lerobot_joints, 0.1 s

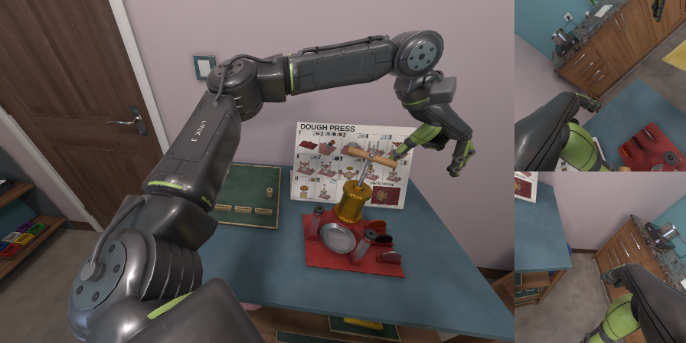R joints 61 69 -34 127 -110 95 -133, 424 -296 251, 0 0 -100, 100 0 0, 96, tips 15 -12 123, 21 106 124, 4 106 125, -13 107 122, -28 104 102. L joints 116 35 -98 80 115 -64 -8, 557 103 329, 0 1 -100, -61 80 0, 96, tips 11 12 122, 23 -104 125, 6 -106 125, -10 -41 66, -22 -39 59. Torso joints 412. Base. Head 51 38. Camera 79 65 573, 50 61 -62, 77 -63 0
{"right_j1.pos": 60.8, "right_j2.pos": 68.8, "right_j3.pos": -33.8, "right_j4.pos": 127.5, "right_j5.pos": -110.4, "right_j6.pos": 95.2, "right_j7.pos": -133.1, "right_grip.pos": 100, "right_thumb_x.pos": 15.0, "right_thumb_y.pos": -12.0, "right_thumb_z.pos": 123.1, "right_index_x.pos": 21.1, "right_index_y.pos": 105.6, "right_index_z.pos": 124.2, "right_middle_x.pos": 4.0, "right_middle_y.pos": 106.3, "right_middle_z.pos": 125.3, "right_ring_x.pos": -12.5, "right_ring_y.pos": 106.7, "right_ring_z.pos": 121.6, "right_little_x.pos": -28.1, "right_little_y.pos": 104.4, "right_little_z.pos": 102.2, "left_j1.pos": 116.2, "left_j2.pos": 35.1, "left_j3.pos": -98.5, "left_j4.pos": 79.9, "left_j5.pos": 114.6, "left_j6.pos": -63.7, "left_j7.pos": -8.5, "left_grip.pos": 100, "left_thumb_x.pos": 11.2, "left_thumb_y.pos": 11.9, "left_thumb_z.pos": 122.5, "left_index_x.pos": 23.2, "left_index_y.pos": -104.1, "left_index_z.pos": 124.9, "left_middle_x.pos": 6.2, "left_middle_y.pos": -106.5, "left_middle_z.pos": 125.0, "left_ring_x.pos": -10.0, "left_ring_y.pos": -40.5, "left_ring_z.pos": 66.2, "left_little_x.pos": -21.7, "left_little_y.pos": -38.8, "left_little_z.pos": 59.4, "t1.pos": 411.9, "forward.pos": 0.0, "left.pos": 0.0, "turn_left.pos": 0.0, "pan.pos": 50.8, "tilt.pos": 38.1}

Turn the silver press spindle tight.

{"right_j1.pos": 60.8, "right_j2.pos": 68.8, "right_j3.pos": -33.7, "right_j4.pos": 127.6, "right_j5.pos": -110.4, "right_j6.pos": 95.2, "right_j7.pos": -133.0, "right_grip.pos": 100, "right_thumb_x.pos": 14.9, "right_thumb_y.pos": -12.0, "right_thumb_z.pos": 123.1, "right_index_x.pos": 21.1, "right_index_y.pos": 105.6, "right_index_z.pos": 124.3, "right_middle_x.pos": 3.9, "right_middle_y.pos": 106.3, "right_middle_z.pos": 125.3, "right_ring_x.pos": -12.6, "right_ring_y.pos": 106.7, "right_ring_z.pos": 121.6, "right_little_x.pos": -28.2, "right_little_y.pos": 104.3, "right_little_z.pos": 102.2, "left_j1.pos": 118.4, "left_j2.pos": 39.2, "left_j3.pos": -99.0, "left_j4.pos": 89.2, "left_j5.pos": 113.1, "left_j6.pos": -62.4, "left_j7.pos": -2.8, "left_grip.pos": 100, "left_thumb_x.pos": 15.3, "left_thumb_y.pos": 9.9, "left_thumb_z.pos": 123.2, "left_index_x.pos": 23.3, "left_index_y.pos": -106.1, "left_index_z.pos": 124.7, "left_middle_x.pos": 6.2, "left_middle_y.pos": -106.5, "left_middle_z.pos": 124.9, "left_ring_x.pos": -10.0, "left_ring_y.pos": -40.5, "left_ring_z.pos": 66.3, "left_little_x.pos": -21.5, "left_little_y.pos": -38.8, "left_little_z.pos": 59.4, "t1.pos": 411.7, "forward.pos": 0.0, "left.pos": 0.0, "turn_left.pos": 0.0, "pan.pos": 50.8, "tilt.pos": 38.1}
